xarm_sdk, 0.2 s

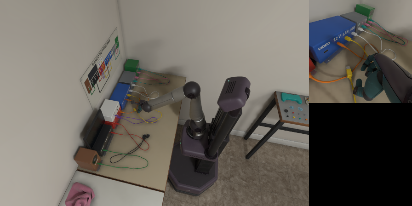R 528 -85 28, 37 6 -93, 15 -99 0, 13, tips 17 27 106, 17 67 108, 7 43 74, -10 41 65, -22 40 59. Base. Camera 195 763 1220, 15 -61 -78, -97 -23 0
arm.set_servo_cartesian([528.0, -85.1, 27.5, -180.0, -22.1, 8.5])
arm.set_gripper_position(114)
arm.move_thumb(17.4, 27.3, 106.5)
arm.move_index(17.2, 66.9, 108.0)
arm.move_middle(6.6, 43.4, 74.1)
arm.move_ring(-10.3, 41.1, 65.0)
arm.move_little(-22.0, 40.1, 58.6)
base.move(0.0, 0.0, 0.0)

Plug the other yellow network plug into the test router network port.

arm.set_servo_cartesian([527.3, -85.3, 27.2, -179.9, -21.9, 8.6])
arm.set_gripper_position(117)
arm.move_thumb(17.2, 27.5, 106.7)
arm.move_index(17.4, 66.3, 108.0)
arm.move_middle(6.6, 43.5, 73.5)
arm.move_ring(-10.2, 40.2, 65.6)
arm.move_little(-21.4, 39.6, 59.1)
base.move(-0.2, 0.1, 0.0)
